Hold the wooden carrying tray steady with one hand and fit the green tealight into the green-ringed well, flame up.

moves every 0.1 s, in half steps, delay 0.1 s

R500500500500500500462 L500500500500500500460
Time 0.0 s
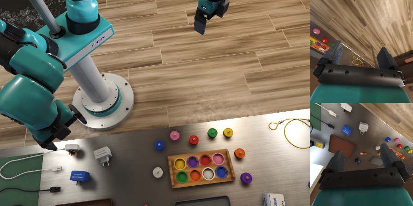C564 R429641294501600500570500571094 L539641391500600500570500571094

R515506504500508497500 L506504492496492499460
R537514508499522492500 L513510480491476498460
R566526512500540487500 L524520465486458499500
R591534519502556481500 L535526451478444499500
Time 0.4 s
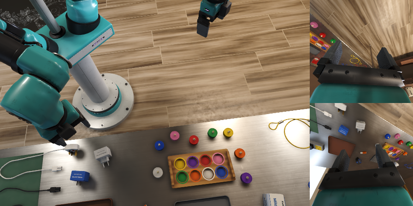C564 R437644295506600499581496558062 L542643387501600494557504582094

R606540522504564478500 L539530445476436499500
R609540522505566476500 L538530443473434502460
R612544522508568476500 L542532441471432505460
R609544522512566474500 L541530443470434510460
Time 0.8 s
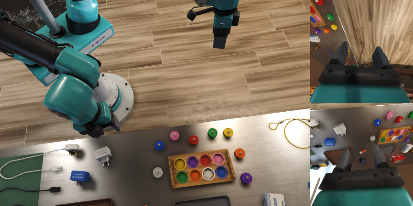C564 R461653300522598496597479512056 L551650374506597477510523597058

R607544521515566474500 L539532442470436513460
R610544520518566473500 L539534442469434514460
R607544521519562474500 L537532445467436517460
R607546521521562473500 L538532443467438520500
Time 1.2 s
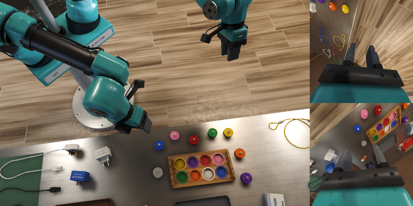C564 R485662304537593494585463462056 L559657361511591459461542582022

R607546521523560473500 L538534446467442523500
R607548518526560472500 L537536445465442526500
R604548518529558472500 L537536445464444528500
R606550520533558470500 L535536444464444531500
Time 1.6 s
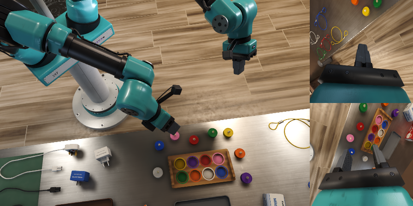C564 R508673308552585491550461423056 L567665349515581443423546545000

R606552520535556471500 L535538447463446535500
R605556517537554471500 L533540447462448537500
R600558513539552469500 L531542449461452538500
R598562514540550470500 L529544449461454541500
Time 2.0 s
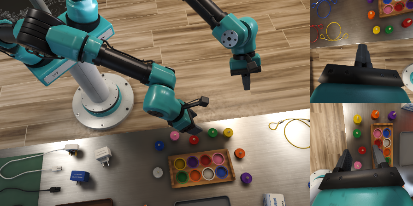C564 R531685312566574489507480402056 L574673337519568430404527500000

R586562512534540475500 L527546455465460536500
R571560509523528483500 L522544461471468531500
R552552504513514490500 L516540469482480521500
R534542501 L511536476491492508500
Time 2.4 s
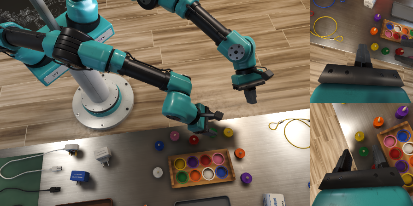C564 R546697314573568488484500401056 L578683329522558422404500473000

R517524498 L505524484
L502512494
R503500500
hold
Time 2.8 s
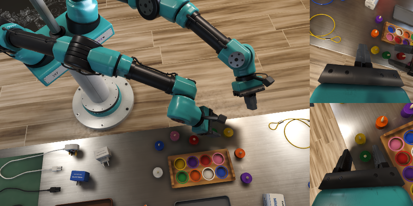C564 R549700313573567488484500401056 L579686327522557421404500473000

hold
R500502500
R501510496
R502518491
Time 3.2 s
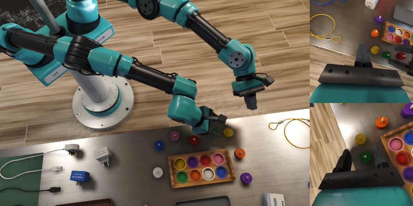C564 R549701313573567488484500401056 L579686327522557421404500473000

R502526491
R502530494
R501530496
R501524498
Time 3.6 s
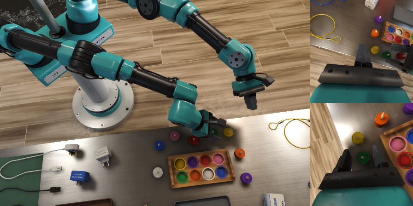C564 R549708312573567488484500401056 L579686327522557421404500473000

R500512500
R500510500
hold
R500504500
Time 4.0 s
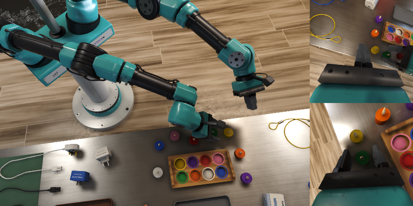C564 R549710312573567488484500401056 L579686327522557421404500473000

hold
hold
R500498500500500500477
hold
R500500500
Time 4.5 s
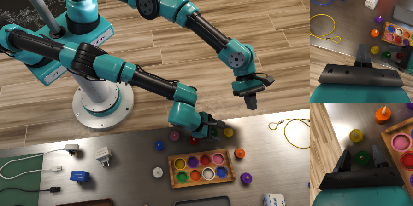C564 R549710312573567488484500401052 L579686327522557421404500473000

hold
hold
hold
R500498500500500500494
R498484499
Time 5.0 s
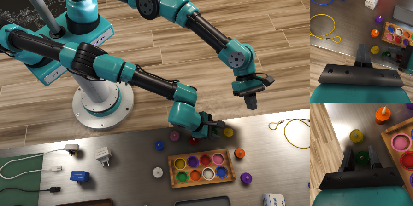C564 R549710312573567488484500401037 L579686327522557421404500473000

R495468494 L498502496
R481460476 L485504484
R465460453 L469510469
R449468431500498500500 L450514447
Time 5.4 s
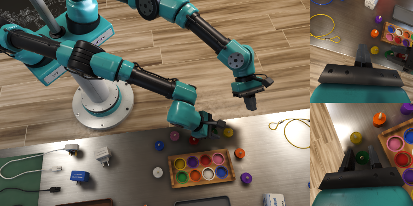C564 R546703308573567488484500401037 L577687324522557421404500473000

R439478421 L435522433
R434488415502498501500 L430524427
R434490412 L428524426
R434498412500498500500 L427528424
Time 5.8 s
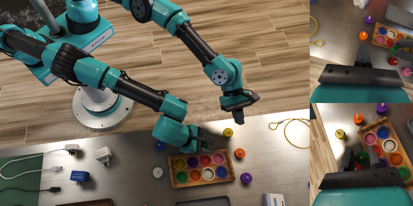C564 R533699291573567489485500401037 L563691310522557421404500473000

R436500416 L427530427
R443506427500498500500 L430536430
R453508439 L437542435
R469516459 L455548453
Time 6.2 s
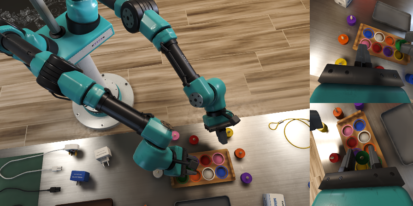C564 R519699273574567489486500401037 L547699294522558421404500473000

R484518478 L475546473
R494514491 L488538489
L495528496
L502516501
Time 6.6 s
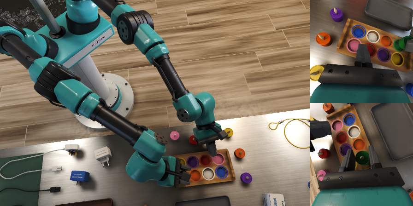C564 R516702269573567490486500401037 L542708289522558421404500473000

L500514500
R500500500
hold
hold
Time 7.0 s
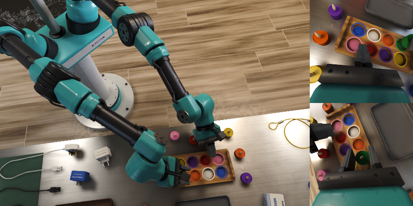C564 R516702269573567489486500401037 L542709289522557421404500473000

R500510500
R497520500
R498522499
R500514500
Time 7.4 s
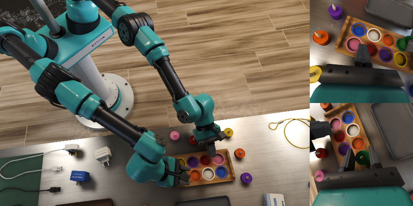C564 R516705269574567489486500401037 L542709289522557421404500473000

R500512500
R500510500
R500512500
R500510500
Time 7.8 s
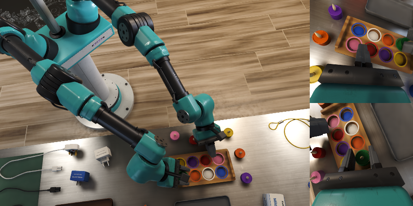C564 R516708269573567489486500401037 L542709289522557421404500473000

R500508500
R500506500
hold
hold
R500500500
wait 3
R500500500500500500510
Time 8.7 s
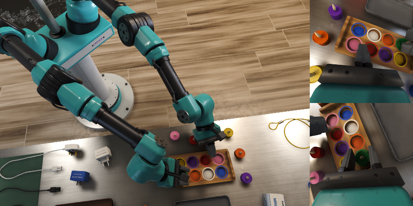C564 R516708269573567489486499401037 L542709289522557421404500473000

hold
hold
hold
R501496498
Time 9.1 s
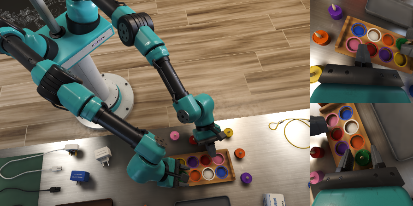C564 R516708269573567489486499401047 L542709289522557421404500473000

R501486498
R499468502 L500502500
R493446502 L500490500
R484430505 L499468502
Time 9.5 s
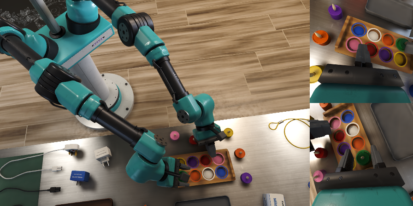C564 R515701269574567489486499401047 L542708289522557421404500473000

R468426513 L498442506
R452430521 L492428517
R443448525 L486424535
R445464523 L480432550
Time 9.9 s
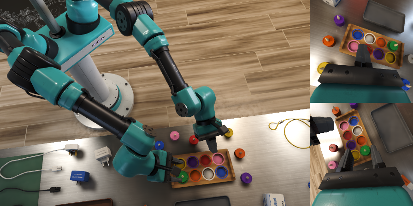C564 R506687273574567489486499401047 L540694293522557421404500473000

R454478518 L478446559
R468490513 L477466557
R485496506 L482480547
L489490532
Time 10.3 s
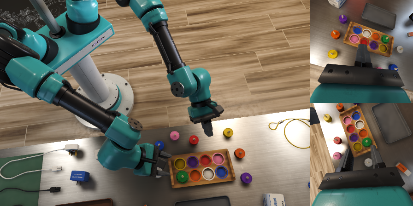C564 R498684276574567489486499401047 L536685305523557421404500473000

L494496515
hold
hold
hold
L500500500500500500540
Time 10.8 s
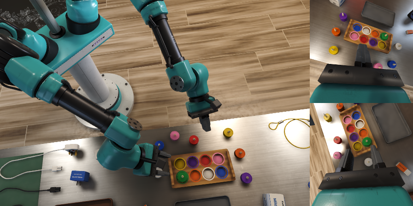C564 R498684276573567489486500401047 L535685307522557421404500473000

L500500500500500500540
L500500500500500500540
L500500500500500500537
hold
